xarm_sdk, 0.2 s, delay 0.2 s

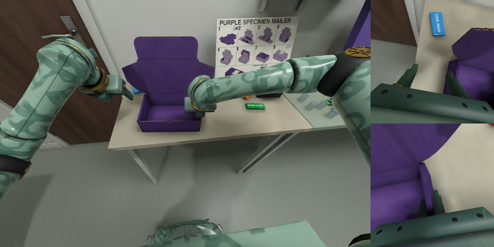R 576 -107 24, 49 -6 -87, -10 -99 1, 9. L 603 195 110, 49 -6 -87, -9 -100 2, 70. Base. Head -7 52. Camera 206 -8 421, 61 -7 -79, -12 -99 0
right.set_servo_cartesian([575.5, -106.6, 24.2, 179.2, -29.6, -5.6])
right.set_gripper_position(72)
left.set_servo_cartesian([603.3, 194.9, 110.2, 178.9, -29.4, -4.4])
left.set_gripper_position(537)
base.move(0.0, 0.0, 0.0)
head.move(-6.8, 52.0)

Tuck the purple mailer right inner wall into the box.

right.set_servo_cartesian([566.2, -165.1, 23.0, 179.0, -29.7, -1.3])
right.set_gripper_position(56)
left.set_servo_cartesian([636.7, 250.7, 103.8, 178.2, -25.3, 3.2])
